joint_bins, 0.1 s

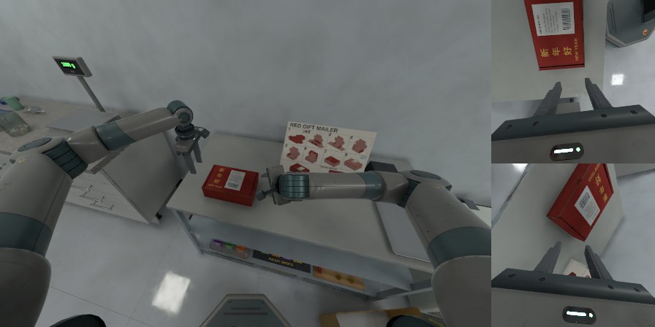R joints 64 37 -87 132 26 -85 -13, 569 -86 160, 62 18 -76, 73 22 64, 60. L joints 78 38 -81 92 80 -92 -47, 655 226 182, 0 0 -100, -99 17 0, 60. Torso joints 791. Base. Head 0 45. Camera 138 0 718, 70 0 -71, 0 -100 0

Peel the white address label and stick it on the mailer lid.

done
